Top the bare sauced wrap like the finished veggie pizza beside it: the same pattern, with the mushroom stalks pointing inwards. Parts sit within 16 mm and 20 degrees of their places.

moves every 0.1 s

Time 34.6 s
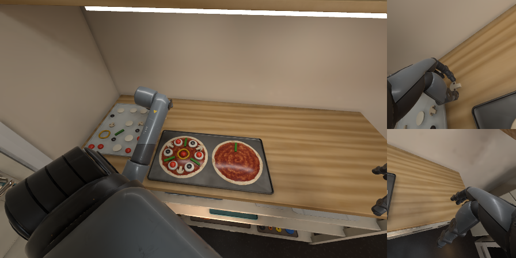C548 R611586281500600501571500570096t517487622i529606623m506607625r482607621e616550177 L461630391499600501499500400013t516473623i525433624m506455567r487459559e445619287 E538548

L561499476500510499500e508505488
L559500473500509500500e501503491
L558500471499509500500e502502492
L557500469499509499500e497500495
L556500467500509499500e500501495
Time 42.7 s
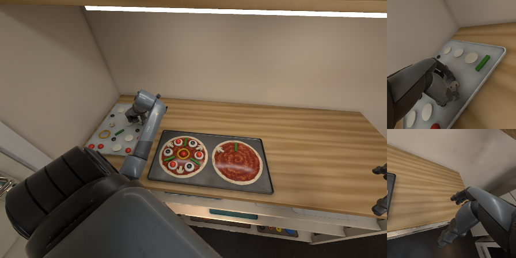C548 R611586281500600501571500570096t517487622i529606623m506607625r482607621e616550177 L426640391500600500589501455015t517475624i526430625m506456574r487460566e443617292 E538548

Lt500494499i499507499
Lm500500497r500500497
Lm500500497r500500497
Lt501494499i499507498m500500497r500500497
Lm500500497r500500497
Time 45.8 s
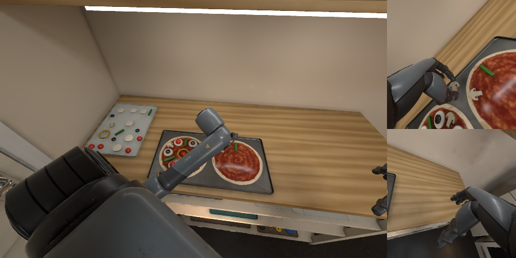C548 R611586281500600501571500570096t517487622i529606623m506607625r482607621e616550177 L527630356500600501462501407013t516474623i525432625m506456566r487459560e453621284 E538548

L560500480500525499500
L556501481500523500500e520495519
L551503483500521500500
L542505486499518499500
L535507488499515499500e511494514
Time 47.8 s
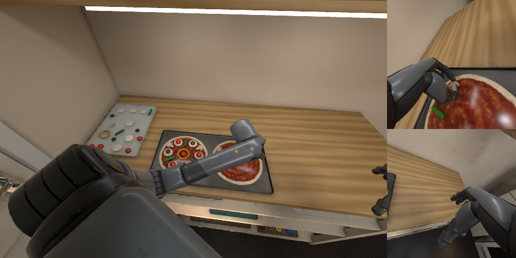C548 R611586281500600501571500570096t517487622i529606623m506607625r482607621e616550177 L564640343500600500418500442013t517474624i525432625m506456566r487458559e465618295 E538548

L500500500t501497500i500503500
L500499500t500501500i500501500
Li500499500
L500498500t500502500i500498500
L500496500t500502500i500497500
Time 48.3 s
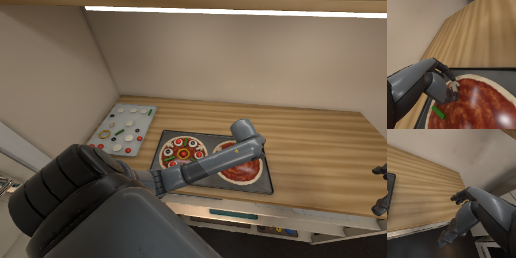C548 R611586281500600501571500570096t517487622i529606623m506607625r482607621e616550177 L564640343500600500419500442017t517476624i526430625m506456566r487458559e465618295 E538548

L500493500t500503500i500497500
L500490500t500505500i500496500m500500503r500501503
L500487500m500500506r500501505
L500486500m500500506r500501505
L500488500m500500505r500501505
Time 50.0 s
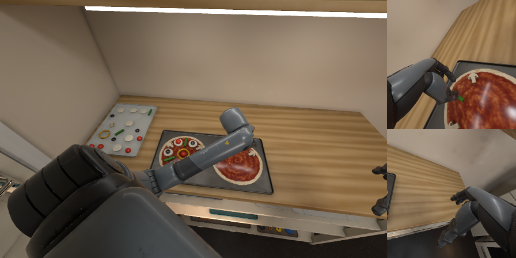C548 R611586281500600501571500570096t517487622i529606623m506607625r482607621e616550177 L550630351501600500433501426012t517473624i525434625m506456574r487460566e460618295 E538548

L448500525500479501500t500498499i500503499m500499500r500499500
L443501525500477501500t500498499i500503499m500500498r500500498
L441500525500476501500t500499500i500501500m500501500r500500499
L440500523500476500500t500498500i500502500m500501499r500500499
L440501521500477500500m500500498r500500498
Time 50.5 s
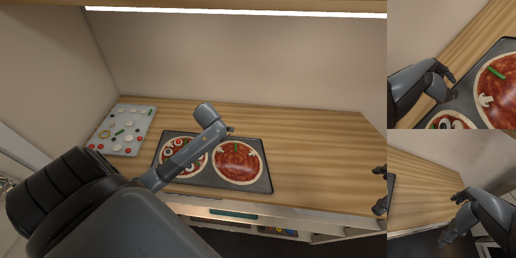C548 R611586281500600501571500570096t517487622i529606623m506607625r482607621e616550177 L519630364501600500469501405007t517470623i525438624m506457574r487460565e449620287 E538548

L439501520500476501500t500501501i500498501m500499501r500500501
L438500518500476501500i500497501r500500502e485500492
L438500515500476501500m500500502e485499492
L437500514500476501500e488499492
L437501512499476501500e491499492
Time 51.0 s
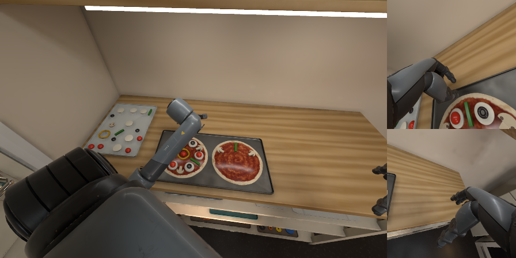C548 R611586281500600501571500570096t517487622i529606623m506607625r482607621e616550177 L485630373500600501514500401009t517471624i525436625m506456575r487460567e441620282 E538548

L437501510499476501500e492499493
L437501507500476501500e492499494
L437501506500476501500e492499495
L436501504500476500500e493499497
L436500502500476500500e493498499
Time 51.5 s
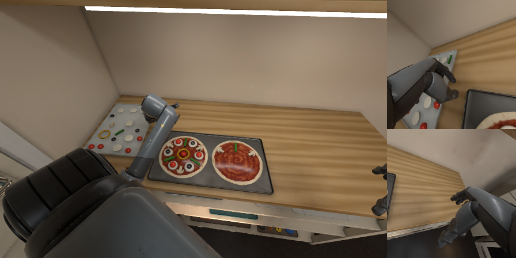C548 R611586281500600501571500570096t517487622i529606623m506607625r482607621e616550177 L450630377501600500557500418009t517471624i525436625m506456575r487459567e437619279 E538548

L437500499500476501500
L437500498500477501500
L441501497500478501500
L447502496499480501500
L455504495499483501500
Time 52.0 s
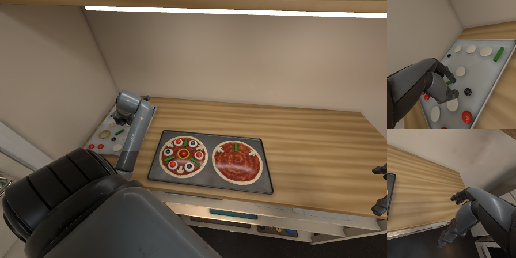C548 R611586281500600501571500570096t517487622i529606623m506607625r482607621e616550177 L417630376501600500586499448009t517471624i525436625m506456575r487459567e434618280 E538548

L463505496500486501500
L472506496500489501500
L480506497500492501500e495498500
L489506499500495501500e496499499
L496506500500497500500
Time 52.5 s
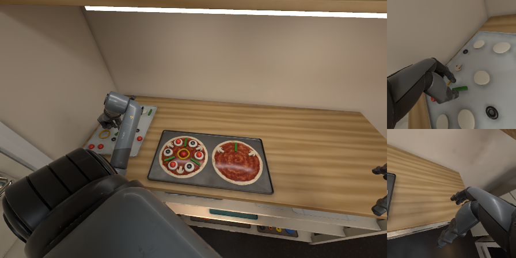C548 R611586281500600501571500570096t517487622i529606623m506607625r482607621e616550177 L403633374500600500594500466009t517471624i525436625m506456575r487459567e432617281 E538548

hold
hold
hold
L501508500500498500500
L501515501500497500500
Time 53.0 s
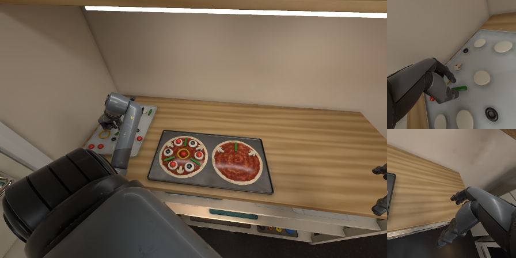C548 R611586281500600501571500570096t517487622i529606623m506607625r482607621e616550177 L403636375500600500595500468009t517471624i525436625m506456575r487459567e433617281 E538548

L501515502
L500511501
L500506500
hold
hold
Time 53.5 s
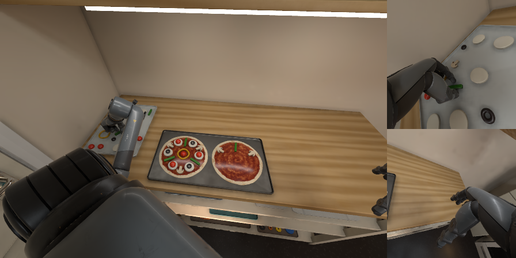C548 R611586281500600501571500570096t517487622i529606623m506607625r482607621e616550177 L403640375500600500595500469009t517471624i525436625m506456575r487459567e434618280 E538548

hold
Lt500496500i500503500
L500502499t500493500i500505500
Li500506500
L500502500t500493500i500506500
Lt500493500i500506500
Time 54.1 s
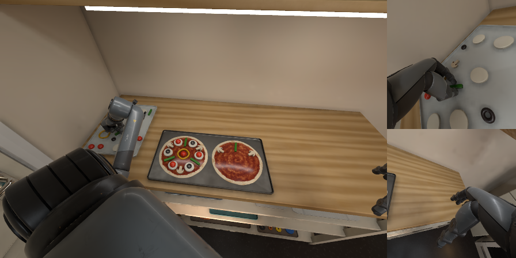C548 R611586281500600501571500570096t517487622i529606623m506607625r482607621e616550177 L403640375500600500595500469001t517466624i525441625m506456575r487459567e434618280 E538548

Lt500495499
Lt500495498i499505498r500500499
Lt501493497i500507497m500500497r500500497
hold
L500502499500500500500t501491498i499509498m500500497r500500497
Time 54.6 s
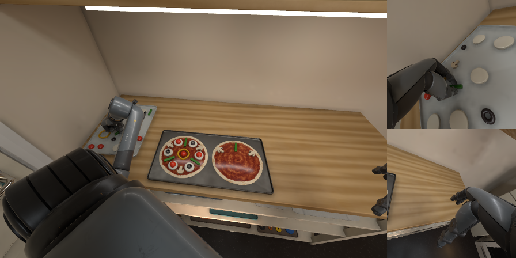C548 R611586281500600501571500570096t517487622i529606623m506607625r482607621e616550177 L403640375500600500595500469000t516464624i524443625m506456572r487459564e434618280 E538548

Li499509497m500500497r500500497
hold
Lt502491498m500500497r500500497
L500499500
L500495500m500500497r500499498
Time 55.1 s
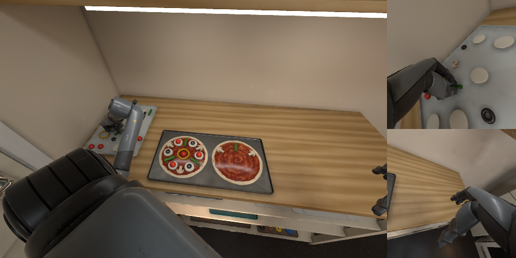C548 R611586281500600501571500570096t517487622i529606623m506607625r482607621e616550177 L403640375500600500595500469000t516463624i524443625m506456569r487459560e434618280 E538548

L500491500
L502488500
L508486500500502500500
L516484500500505500500
L528486501500509500500
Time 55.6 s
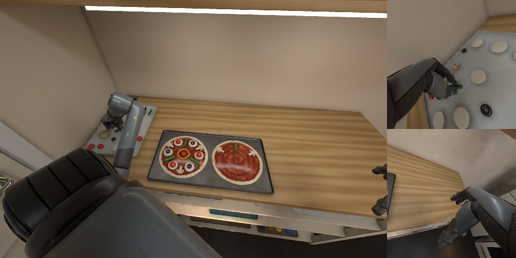C548 R611586281500600501571500570096t517487622i529606623m506607625r482607621e616550177 L407633375500600500594500466000t516463624i524443625m506456566r487458559e434618281 E538548

L540490500500511500500e504502497
L550493499500513500500
L558496498500515500500
L563498496500516499500
L565499494500516499500
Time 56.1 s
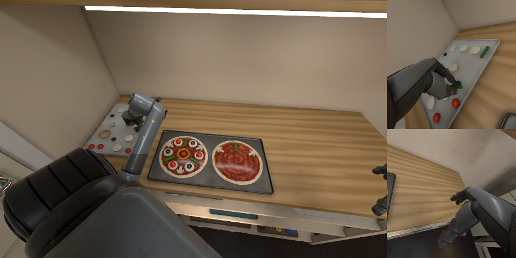C548 R611586281500600501571500570096t517487622i529606623m506607625r482607621e616550177 L435630374500600501582501443000t516463624i524443625m506456566r487458559e439620279 E538548

L564500492500517500500t503492497e511503496
L565500490500517500500e509502497
L564500488500517499500e511503498
L564500487499517499500e514503499
L564499485500517499500e510501502
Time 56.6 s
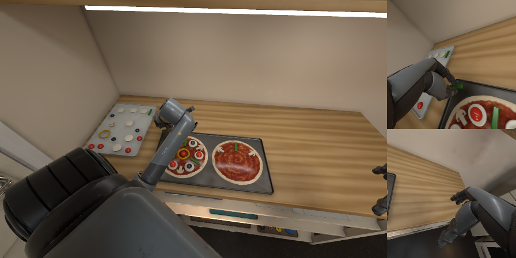C548 R611586281500600501571500570096t517487622i529606623m506607625r482607621e616550177 L470630368499600500560501420000t517464624i524443625m506456566r487458559e446621277 E538548

L564499482500517499500e504499505
L562500479500517499500e504499508
L561500478500517499500e510501507
L561500476499517499500e516501505
L561500475499517499500e519501505
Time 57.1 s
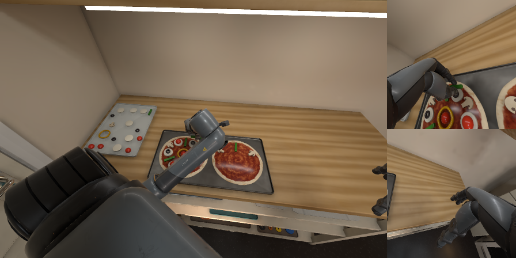C548 R611586281500600501571500570096t517487622i529606623m506607625r482607621e616550177 L505630357500600501531501405000t517464624i524443625m506456566r487458559e451622280 E538548

L560500472500517499500e515499510
L558500470500517499500e512498515
L556500469500517500500e516497513
L556500468500517499500e517495518
L553501467500516499500e517495516
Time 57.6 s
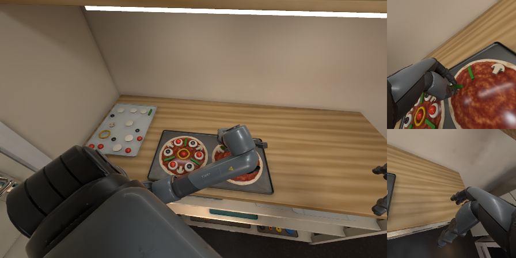C548 R611586281500600501571500570096t517487622i529606623m506607625r482607621e616550177 L537630340500600501500501400000t517464624i524443625m506456566r487458559e460620288 E538548

L547503469499514499500e520497508
L539505473499513499500
L532507477500511499500e512497506
L523510482500508500500e505495511
L515511489500506500500e501497508
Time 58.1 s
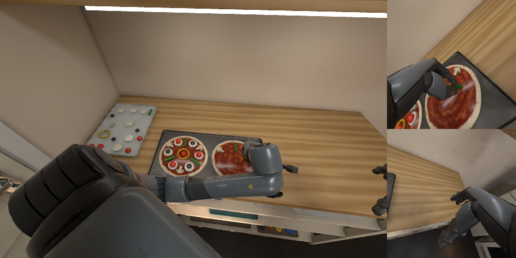C548 R611586281500600501571500570096t517487622i529606623m506607625r482607621e616550177 L557634326500600501478501402000t517464624i524443625m506456566r487458559e468618292 E538548

L507510495499504499500e498500503
L502507498499502499500
hold
hold
hold
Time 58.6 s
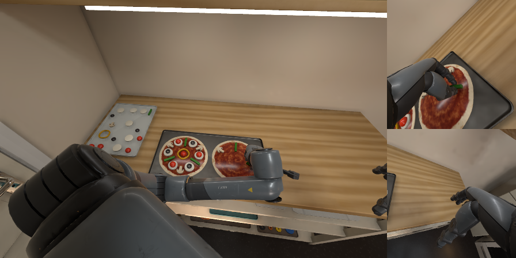C548 R611586281500600501571500570096t517487622i529606623m506607625r482607621e616550177 L559637325501600500474500403000t517464624i524443625m506456566r487458559e467618293 E538548

L501505500
L502509499
L502509499
L501506500
L500504500
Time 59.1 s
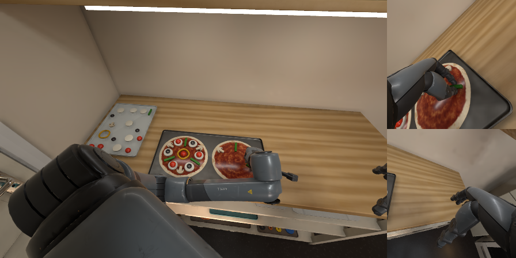C548 R611586281500600501571500570096t517487622i529606623m506607625r482607621e616550177 L560640324501600500474500403000t517464624i524443625m506456566r487458559e467618292 E538548

hold
hold
L499500500t502496499i500505498
Lt500501500i500501500
L500499500i500499500
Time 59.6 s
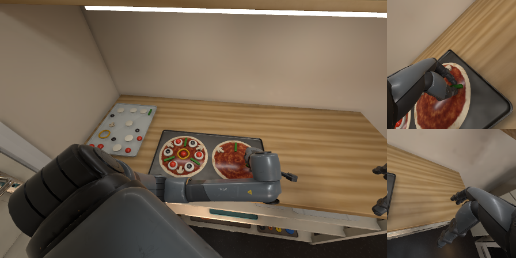C548 R611586281500600501571500570096t517487622i529606623m506607625r482607621e616550177 L559640324501600500474500403000t517465624i524443626m506456566r487458559e467619292 E538548

L500498500t500502500i500498500
L500496500t500502500i500498500
L500493500t500502500i500497500
L500490500t500507500i501493500m500500503r500501503
L499487500t500512500i501488500m500500506r500501505
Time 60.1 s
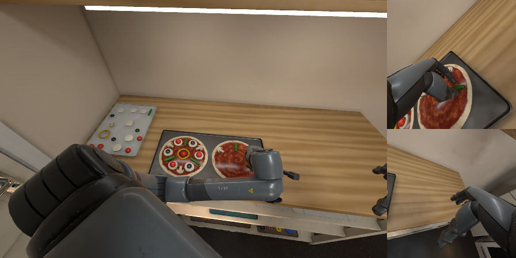C548 R611586281500600501571500570096t517487622i529606623m506607625r482607621e616550177 L559637324501600500474500403007t516470624i525437625m506456568r487459561e468618292 E538548

L499487501t500516500i501485500m500500506r500501505
L497488503t500515500i501486500m500500505r500500504
L491490509r500500503
L483492516m500500502
L475494523e479498508
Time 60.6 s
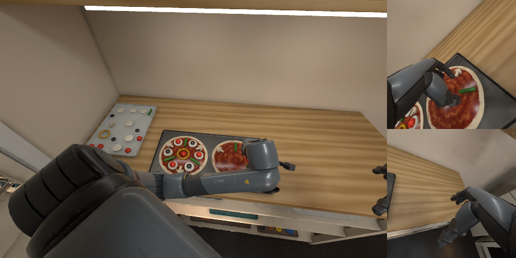C548 R611586281500600501571500570096t517487622i529606623m506607625r482607621e616550177 L554631329501600500474500403032t516487624i526421625m506456574r487460566e466618294 E538548

L469495529
L463498534
L458500538
L454500541
L451500541e461492504
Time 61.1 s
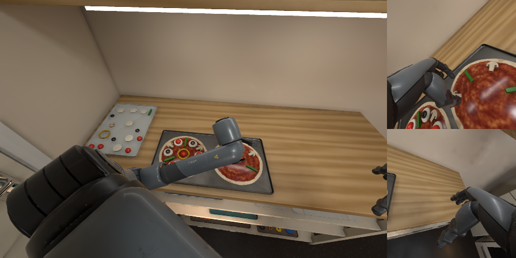C548 R611586281500600501571500570096t517487622i529606623m506607625r482607621e616550177 L532630349501600500474500403032t516487624i526421625m506456575r487460567e449617297 E538548

L450500540e461490503
L450500540
L449500540
L449501538
L448501537501500501500
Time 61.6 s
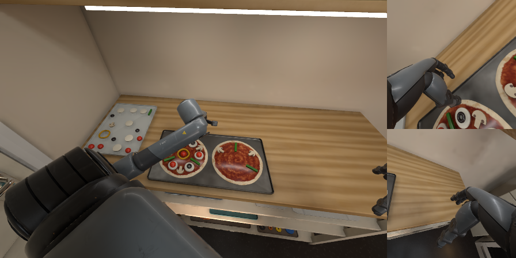C548 R611586281500600501571500570096t517487622i529606623m506607625r482607621e616550177 L504630371501600500474500403032t516487624i526421625m506456575r487460567e430611296 E538548

L447500537
L447500536
L447501535e478486500
L446501534
L445500533
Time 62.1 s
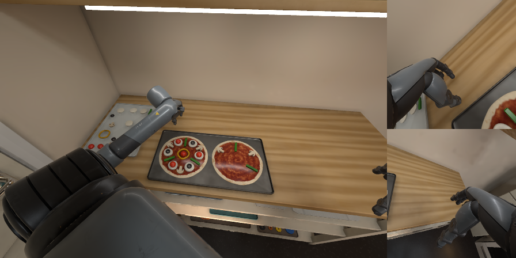C548 R611586281500600501571500570096t517487622i529606623m506607625r482607621e616550177 L475630391501600500474500404032t516487624i526421625m506456575r487460567e417604295 E538548

L445500532
L445500531
L444501530500500501500
L444501529
L448501527
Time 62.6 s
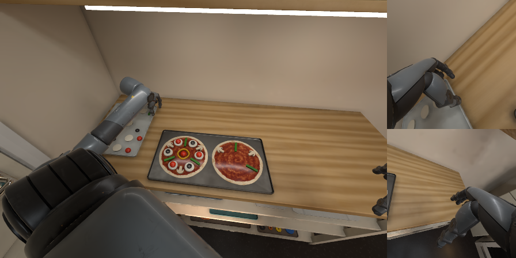C548 R611586281500600501571500570096t517487622i529606623m506607625r482607621e616550177 L444630407500600500474500404032t516487624i526421625m506456575r487460567e411596298 E538548

L453502524
L460503519
L466504515
L474505512
L482506509
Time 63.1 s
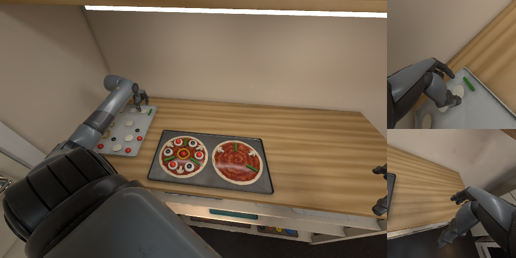C548 R611586281500600501571500570096t517487622i529606623m506607625r482607621e616550177 L425632416500600500474500403032t516487624i526421625m506456575r487460567e410591304 E538548

L491506504
L497506501
hold
hold
hold
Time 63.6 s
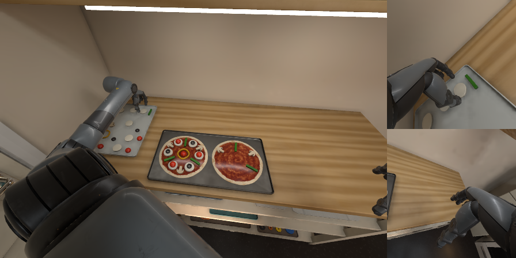C548 R611586281500600501571500570096t517487622i529606623m506607625r482607621e616550177 L423634417500600500474500403032t516487624i526421625m506456575r487460567e411591305 E538548

L500506498
L501511496
L501513497
L500511499
L500509499
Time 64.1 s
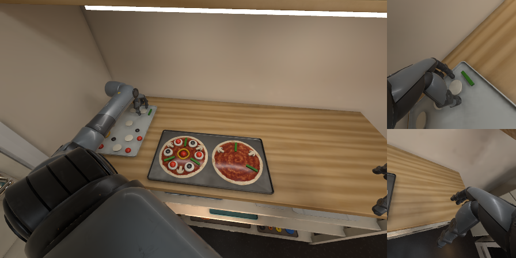C548 R611586281500600501571500570096t517487622i529606623m506607625r482607621e616550177 L424639416500600500474500403032t516487624i526421625m506456575r487460567e412593304 E538548

L500506500
L500504500499500500500
Li500499499
hold
hold
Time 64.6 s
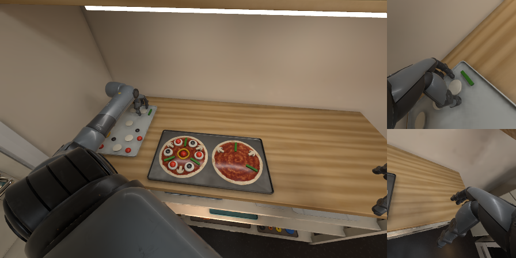C548 R611586281500600501571500570096t517487622i529606623m506607625r482607621e616550177 L424640416500600500474500403032t516487624i526421624m506456575r487460567e412593304 E538548

L500502499t501496499i500502500
Lt500495500i499504501
Lt500495500
Lt500496500i500505500
Lt500496500i499506500
Lt500496500
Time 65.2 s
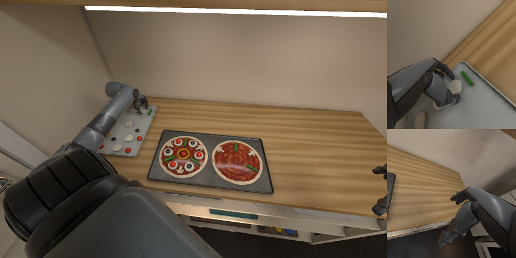C548 R611586281500600501571500570096t517487622i529606623m506607625r482607621e616550177 L424640416500600500474500403024t517481624i526424625m506456575r487460567e412593304 E538548

Lt500496500i499505500
Lt500496500i499507500
Lt500498499i499505499
Lt501495499i500507498m500500497r500500497
hold
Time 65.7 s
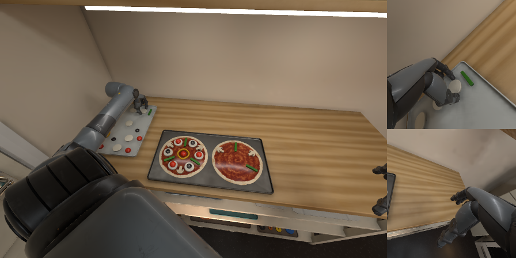C548 R611586281500600501571500570096t517487622i529606623m506607625r482607621e616550177 L424640416500600500474500403021t516479623i526427625m506456573r487460565e412593304 E538548

Lt501492499i499508499m500500497r500500497
L500501499t501493499m500500497r500500497
L500498500m500500497r500500497
L499495500m500500497r500500497
L500491500t501494499i500505499m500500497r500499498
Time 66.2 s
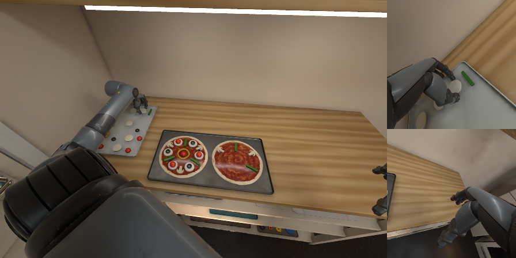C548 R611586281500600501571500570096t517487622i529606623m506607625r482607621e616550177 L424638416500600500474500403020t516479624i526428625m506456569r487459561e412593304 E538548

L501489499t501495499i500504499
L505486495500502500500m500500499r500499500
L512485490500505500500m500500501r500500501
L521486484500508500500
L530489478500510500500
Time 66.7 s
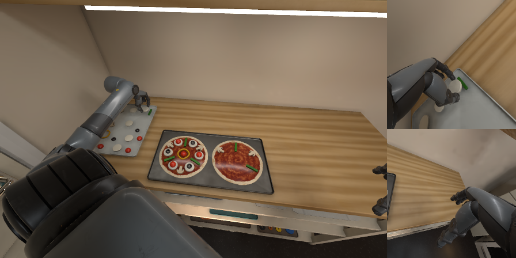C548 R611586281500600501571500570096t517487622i529606623m506607625r482607621e616550177 L431631411499600500465500406020t516479623i526428625m506456568r487459561e409592301 E538548

L538493471500512499500
L544496466500514499500
L548498463500516500500
L551499462499517500500i500506499
L552500461499516499500t501494499
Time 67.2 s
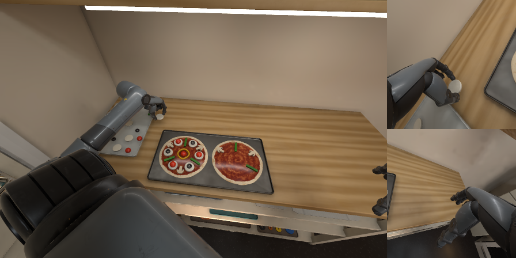C548 R611586281500600501571500570096t517487622i529606623m506607625r482607621e616550177 L456630392500600500441500419020t516479623i526428625m506456568r487459561e406595292 E538548

L553500461500516499500t501493499i500507499m500500499r500500499
L552500461500517500500
L552499461499517500500m500500498r500499498
L552500461499516499500
L552499462500516499500
